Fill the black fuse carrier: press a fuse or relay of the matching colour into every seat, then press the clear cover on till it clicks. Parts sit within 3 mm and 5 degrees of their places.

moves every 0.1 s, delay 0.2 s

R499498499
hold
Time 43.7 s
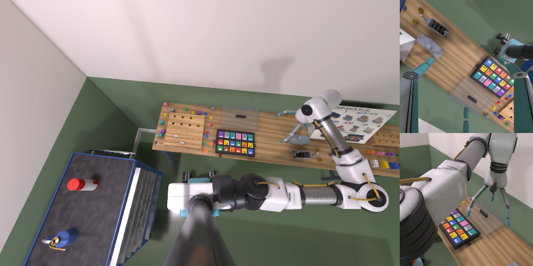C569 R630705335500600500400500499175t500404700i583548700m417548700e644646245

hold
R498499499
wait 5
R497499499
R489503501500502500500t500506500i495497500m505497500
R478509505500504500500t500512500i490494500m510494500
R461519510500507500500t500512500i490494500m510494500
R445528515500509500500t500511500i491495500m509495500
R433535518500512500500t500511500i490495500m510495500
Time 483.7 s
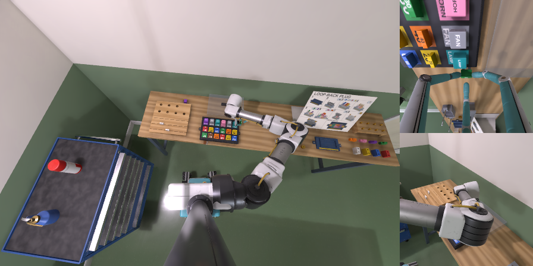C569 R582765373537593495557481580027t500478699i519511699m486508698e617673313

R500490498
R500482498500499501500
R489471494501491502500
R472466488501481503500
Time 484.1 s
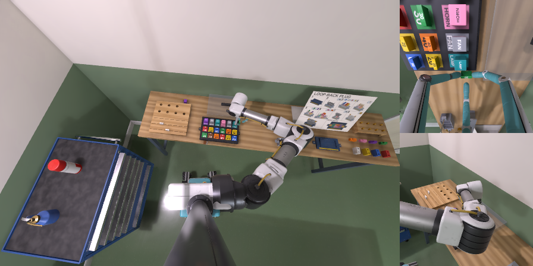C569 R580764374526596497559487580027t500478699i519511699m486508698e620672309

R451469481502468503500
R435476476503458503500
R426482473504453501500e494499508
R423485472505451500500e489500513
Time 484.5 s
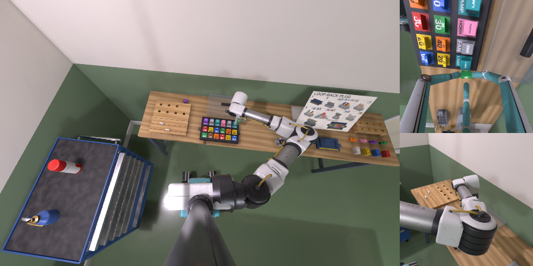C569 R573754371524597502545487588027t500478699i518511699m486508698e622669308

R422486471506450498500e483501518
R422486471507450496500e478503522
R422486471508450494500e471503527
R424487472509452492500e464503531
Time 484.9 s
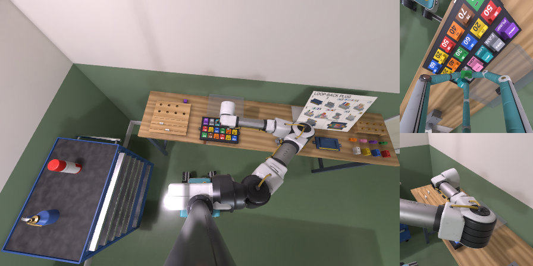C569 R549749364517597519493482598027t500478699i518511699m486508698e618669312

R428492474509455491500e460504532
R436498476509460491500e458506529
R451509481507470492500
R468518487505480495500
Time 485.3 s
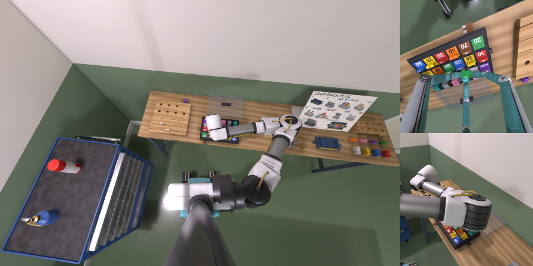C569 R524744357510593536441476577027t500478699i518511699m486508698e607669323

R483524493
R493525497501496499500
R498524498
R499522499
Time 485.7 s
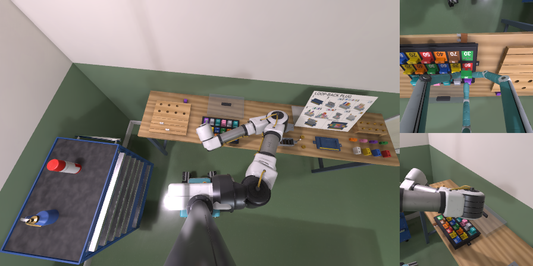C569 R511749352505589544420477556027t500478699i518511699m486508698e597674329

R499515498
R499507499
hold
hold
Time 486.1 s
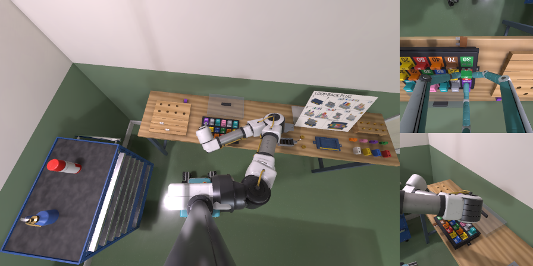C569 R511756352505589545420477555027t500478699i518511699m486508698e596678328

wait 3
R498503498
R497507498501499499500
R497509498
R497508499
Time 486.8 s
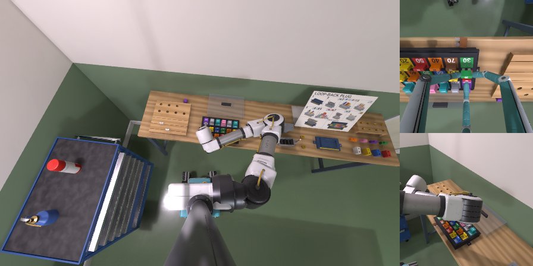C569 R511756352505589545420477555027t500478699i518511699m486508698e596678328

R499505500
R499504500
hold
R499502500e503497498
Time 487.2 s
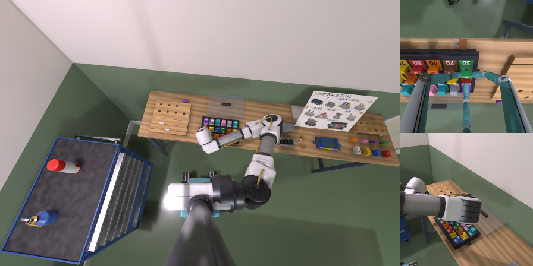C569 R510759352506589545419477554027t500478699i518511699m486508698e595680328

R499502500e503496499
R499502500e503497498
R499503499e503500498
R499502499e503501498
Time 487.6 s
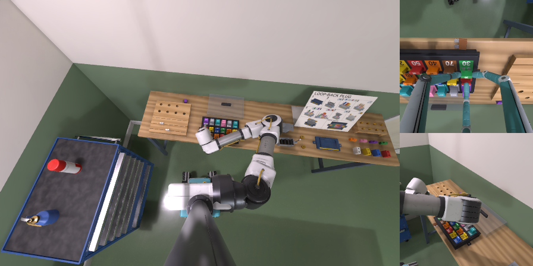C569 R510761353505589545419477554027t500478699i518511699m486508698e595680328

R499502498
hold
R499501499
hold
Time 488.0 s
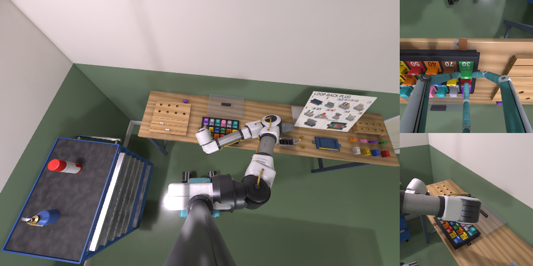C569 R510762353505589545419477554027t500478699i518512699m486508698e595681328

hold
Rt500507499i493491497m505497498
Rt500512497i487488495m511494496
Ri486487495m511494496
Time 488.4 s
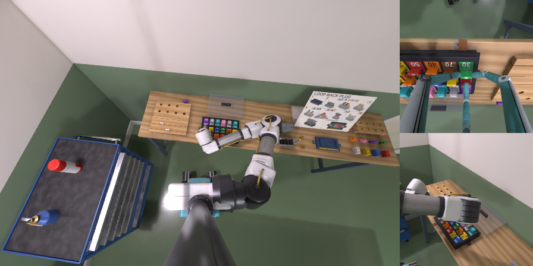C569 R510762353505589545419477554027t500478699i518512699m486508698e595681328

R499502500t500512497
R499503500m502499499
R499505499i488486494
R499506499
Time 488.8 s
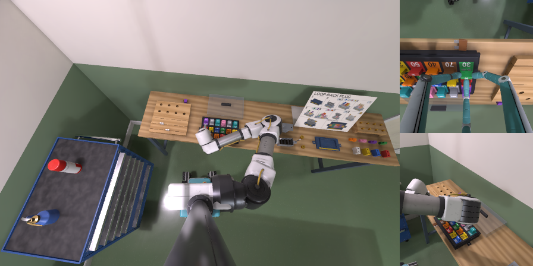C569 R510763353506589545419477554018t500479699i516512699m496503695e595681328

R499507500
hold
Ri489485495
hold
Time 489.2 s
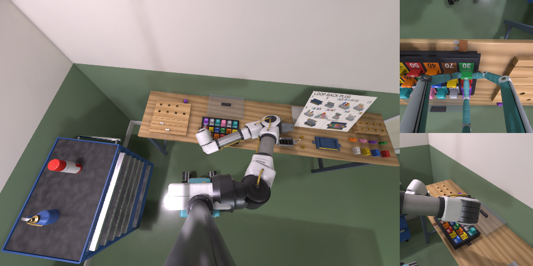C569 R510764353506589545419477554018t500479699i516512698m496503695e595682328

hold
R499502499t500506498i495492498m501499499
Rt500501500i500500501m500500501
R499501499t500499500i501500500m499501500
R499500500t500498500i501500500m498501500
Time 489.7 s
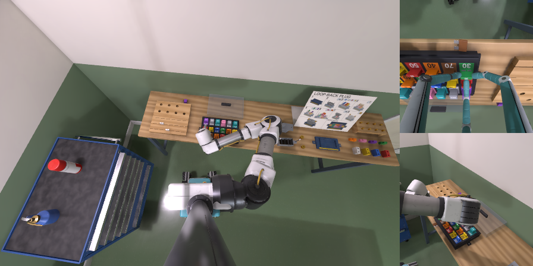C569 R510764353506589545419477554018t500479699i516512698m495503695e594682328

R498498500t500498500i501500500
R498497499i501500500
hold
R499497499
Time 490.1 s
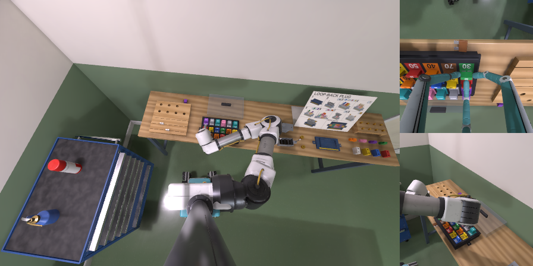C569 R510764353506589545419478554023t500476699i518514699m494504695e595682327

R499495499499500500500i499499500
R499492500497500501500i498499500
R499489501493500501500
R500488501489500501500
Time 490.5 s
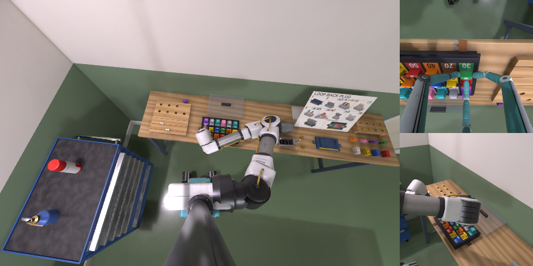C569 R510763353505589545419478554023t500476699i518513698m493504695e595681327

R500488502485500502500
R500490502482501502500
R500492503481501502500t500501500i502499500m491505502
R500496502481501502500i503499501m489507504
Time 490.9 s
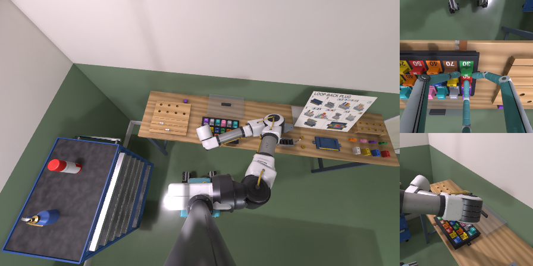C569 R510760353504594533420483557022t500476699i517513699m493504695e597676328

R500497501487500502500m489506504e504488501
R499499500t500499501i502500501
Rm497502501
R499499499499500500500
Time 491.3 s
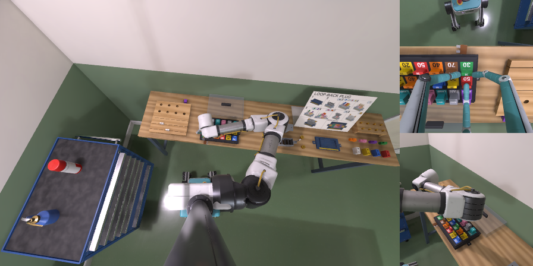C569 R511759352502599515420492560032t500477699i520512699m482511699e598672328

hold
Rm499500500
hold
Rt500507500i495497500m504497500
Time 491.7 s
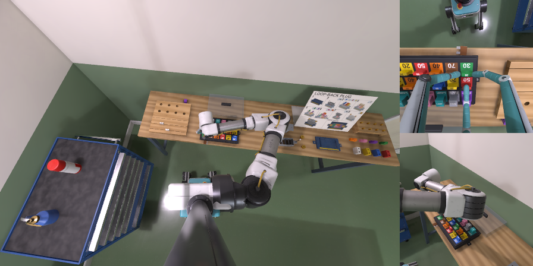C569 R510759352501599514420493560035t500476700i520512700m480512699e598671328

R499500499t500511500m509495500
R499501499t500506500i495497500m504498500
R499502499t500504500i495497500m504498500
Rt500505499i495497499m504498499
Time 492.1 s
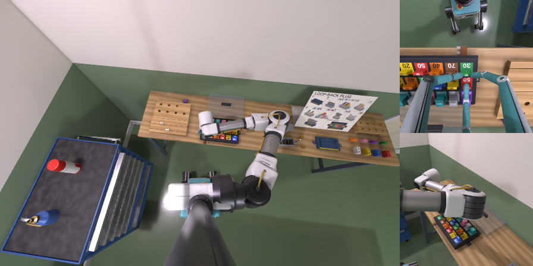C569 R510759352501599514420493560021t500484700i516509700m486508699e598671328

R499501499t500513496i486492495m514492495
R499502499t500502499i498499499m501499499
R499506499t500495501i503502501m497502502
R499510498
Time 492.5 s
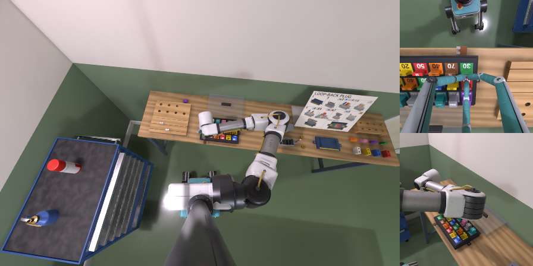C569 R510760352501599514420493560000t500494697i506503697m494503697e598672328

R499512498
R499514497i503502502
Rt500497502i504502503
Rt500500501i500500501m505497499
